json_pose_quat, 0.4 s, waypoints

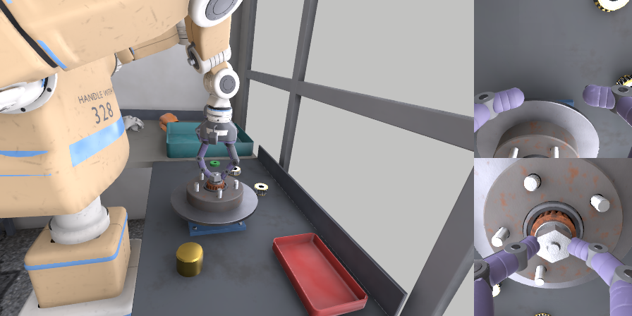R 342 3 138, 0 0 -100, -93 37 0, 23, tips 0 -19 145, 0 20 146. L 374 190 151, 0 0 -100, 100 2 0, 48, tips 0 33 131, 0 -32 131. Base. Camera 233 -570 427, 25 89 -38, 97 -24 8
{"right": {"position": [0.342, 0.003, 0.138], "rotation": [0.000, -0.563, 0.826, 0.002], "gripper": 0.023, "thumb": [0.000, -0.019, 0.145], "index": [0.000, 0.020, 0.146]}, "left": {"position": [0.374, 0.190, 0.151], "rotation": [0.002, 0.699, 0.715, -0.002], "gripper": 0.048, "thumb": [0.000, 0.033, 0.131], "index": [0.000, -0.032, 0.131]}, "base": [0.000, 0.000, 0.000]}

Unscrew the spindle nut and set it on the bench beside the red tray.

{"right": {"position": [0.342, 0.002, 0.138], "rotation": [-0.001, -0.882, 0.472, 0.001], "gripper": 0.008, "thumb": [0.000, 0.010, 0.130], "index": [0.000, -0.024, 0.119]}, "left": {"position": [0.374, 0.191, 0.151]}, "base": [0.001, 0.000, 0.000]}
